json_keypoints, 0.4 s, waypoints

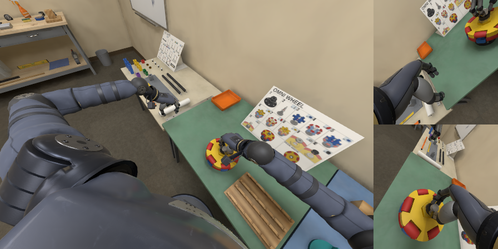R 425 -5 964, 5 0 -100, 67 74 3, 17, tips 16 32 124, 24 61 124, 6 67 125, -10 43 56, -22 42 51. L 472 331 1000, 0 -1 -100, -78 62 -1, 50, tips 15 -14 124, 23 -79 126, 6 -79 125, -10 -40 66, -21 -39 60. Base. Camera 114 35 1520, 51 28 -81, 47 -88 0
{"right": {"points": [419.8, -4.8, 1083.7, 412.8, -19.1, 963.3, 437.9, 8.4, 964.3], "thumb": [16.0, 31.6, 123.7], "index": [23.9, 61.0, 124.4], "middle": [5.5, 66.6, 125.0], "ring": [-10.0, 43.0, 55.7], "little": [-22.0, 42.3, 50.9]}, "left": {"points": [471.6, 331.8, 1120.3, 444.8, 352.4, 1000.0, 499.5, 309.0, 1000.6], "thumb": [15.4, -14.4, 124.1], "index": [23.3, -79.3, 125.5], "middle": [6.3, -79.4, 125.1], "ring": [-9.7, -40.1, 65.7], "little": [-21.0, -38.9, 59.7]}, "base": [0.0, 0.0, 0.000]}

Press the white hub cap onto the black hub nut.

{"right": {"points": [426.9, -34.1, 1130.9, 412.2, -56.1, 1010.4, 451.0, -14.4, 1011.6], "thumb": [14.9, 21.0, 123.6], "index": [23.8, 72.3, 124.5], "middle": [5.6, 73.2, 125.9], "ring": [-10.0, 42.0, 59.7], "little": [-22.0, 41.3, 54.0]}, "left": {"points": [471.7, 331.7, 1120.4, 444.9, 352.3, 1000.1, 499.5, 308.9, 1000.7], "thumb": [15.3, -14.6, 124.2], "index": [23.3, -80.1, 125.5], "middle": [5.6, -80.1, 125.1], "ring": [-9.7, -40.1, 65.5], "little": [-21.6, -38.8, 59.7]}, "base": [-0.1, 0.0, -0.001]}
